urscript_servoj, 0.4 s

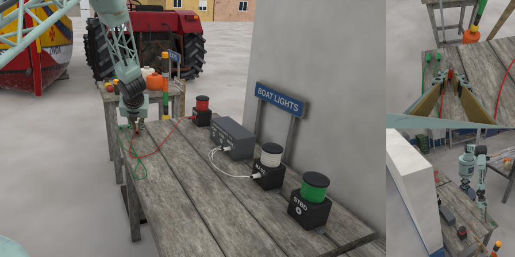R joints 28 65 88 -50 -11 -136, 977 -454 32, 56 -13 -82, -32 -94 -7, 14. Torso joints 246. Camera -251 -225 599, 83 -36 -42, -39 -92 3
servoj([0.4955, 1.1348, 1.5377, -0.8709, -0.1974, -2.3760])
rq_move(234)
set_torso([0.246])

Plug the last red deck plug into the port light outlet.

servoj([0.5039, 1.0902, 1.5733, -0.8569, -0.1990, -2.3581])
rq_move(255)
